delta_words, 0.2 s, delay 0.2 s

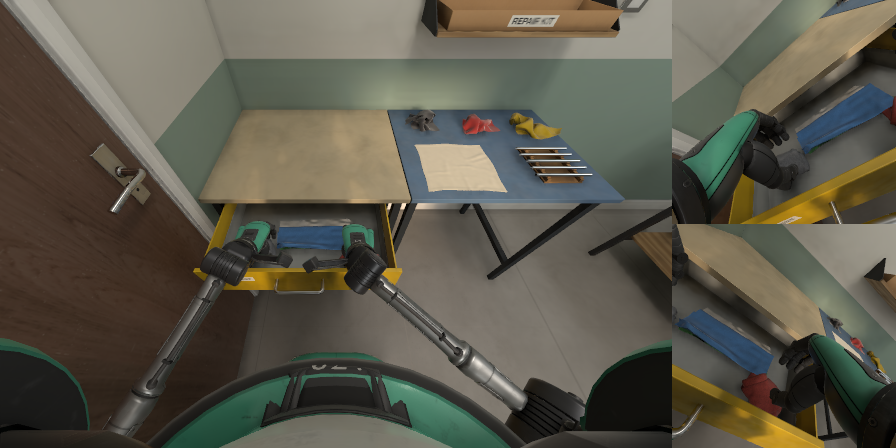R 35 541 321, -1 97 24, 0 -24 97, 40, tips 15 19 124, 21 74 125, 4 74 125, -13 74 122, -27 76 109. L -185 540 328, 1 97 23, 0 23 -97, 40, tips 15 -20 124, 22 -74 125, 4 -74 126, -13 -75 122, -27 -76 109. Base. Head 0 50. Camera 1355, 0 80 60, 100 0 0

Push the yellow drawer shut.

R down 1 away 3 tipaway 0t500500500i500499500r500500500l500500500 L down 1 away 3 tipaway 0 close 1t500500500i500500500m500500500r500500500l500500500 B484500501
